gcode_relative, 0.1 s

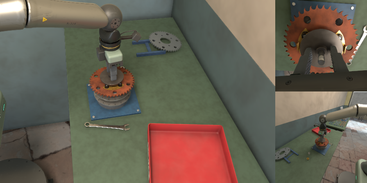R 576 21 138, 0 0 -100, 15 -99 0, 35. Camera 487 -669 777, 18 66 -73, 97 -22 4

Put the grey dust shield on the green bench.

G91 G1 X0.0 Y0.0 Z0.0 A0.0 B0.0 C0.0 S0.1
